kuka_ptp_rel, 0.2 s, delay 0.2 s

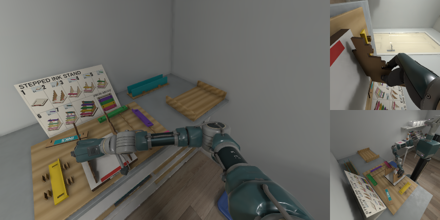R joints 63 28 -83 106 38 -18 -25, 526 178 94, 70 44 -56, -32 90 30, 0, tips 13 38 124, 22 51 126, 5 53 124, -10 43 57, -20 38 54. Torso joints 629. Base. Head -21 40. Camera 133 -33 561, 72 -27 -64, -36 -93 0

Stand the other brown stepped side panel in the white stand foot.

PTP_REL {A1 0.74, A2 -0.67, A3 -0.37, A4 0.13, A5 -0.45, A6 -2.00, A7 -0.20}
